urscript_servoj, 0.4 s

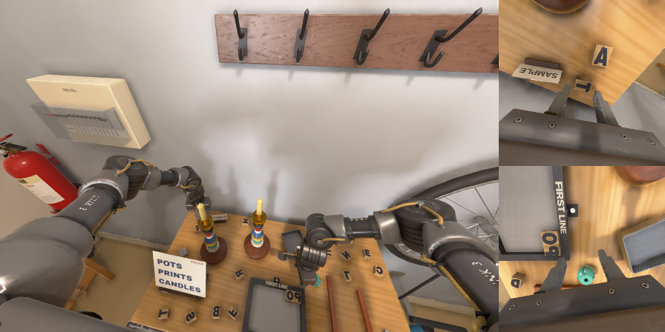R joints 71 16 -117 100 -61 -23 69, 401 -129 68, -1 0 -100, 97 22 -1, 60. L joints 74 30 -121 62 -45 -1 142, 595 357 55, 10 3 -99, -24 97 0, 44. Torso joints 933. Base. Camera 144 20 821, 74 15 -65, 19 -98 0
servoj([1.2339, 0.2776, -2.0452, 1.7415, -1.0601, -0.4090, 1.2105]) # right
rq_move(117) # right
servoj([1.2916, 0.5163, -2.1073, 1.0867, -0.7927, -0.0185, 2.4769]) # left
rq_move(153) # left
set_torso([0.933])
set_base([0.000, 0.000, 0.0000])

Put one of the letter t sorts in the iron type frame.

servoj([1.2884, 0.5156, -2.1064, 1.0864, -0.7905, -0.0214, 2.4774]) # left
set_base([0.000, 0.000, -0.0002])
